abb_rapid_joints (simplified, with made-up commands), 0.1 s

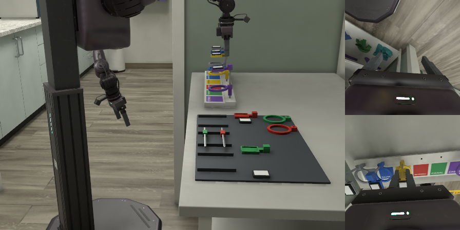R joints 109 -4 -129 54 -67 37 3, 612 -31 977, 3 -2 -100, -54 -84 0, 17. L joints 42 64 -127 111 12 -44 97, 221 269 638, 30 0 -96, 0 100 0, 110. Torso joints 735. Base. Camera -431 -1476 1305, 44 83 -33, 88 -47 -1
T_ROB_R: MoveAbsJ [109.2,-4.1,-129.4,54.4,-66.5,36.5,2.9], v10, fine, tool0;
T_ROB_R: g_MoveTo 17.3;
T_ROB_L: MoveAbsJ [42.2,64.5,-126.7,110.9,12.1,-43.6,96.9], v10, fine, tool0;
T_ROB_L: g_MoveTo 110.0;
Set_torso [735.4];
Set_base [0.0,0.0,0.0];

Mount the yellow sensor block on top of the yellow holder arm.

T_ROB_R: MoveAbsJ [109.0,-4.3,-129.5,54.2,-66.5,36.6,2.9], v20, fine, tool0;
T_ROB_R: g_MoveTo 35.3;
T_ROB_L: MoveAbsJ [42.2,64.5,-126.6,110.9,12.0,-43.6,96.9], v10, fine, tool0;
Set_base [0.0,-0.1,0.0];
